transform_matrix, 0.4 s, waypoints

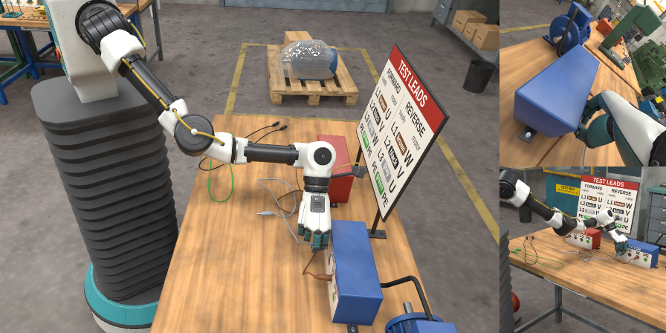R 310 -723 59, 0 0 -100, -57 -82 0, 9, tips 15 33 124, 24 57 126, 7 58 125, -10 43 56, -22 42 51. Base. Camera -173 -1166 780, 42 67 -61, 86 -51 2
matrix: 0.818 -0.575 0.000 0.310 -0.575 -0.818 0.001 -0.723 0.000 -0.001 -1.000 0.059; gripper: 0.009; thumb: 0.015 0.033 0.124; index: 0.024 0.057 0.126; middle: 0.007 0.058 0.125; ring: -0.010 0.043 0.056; little: -0.022 0.042 0.051
base: 0.000 0.000 0.000

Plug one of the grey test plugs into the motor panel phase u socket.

matrix: 0.818 -0.575 0.002 0.317 -0.575 -0.818 -0.001 -0.726 0.002 -0.001 -1.000 0.059; gripper: 0.000; thumb: 0.018 0.046 0.120; index: 0.023 0.051 0.123; middle: 0.006 0.053 0.123
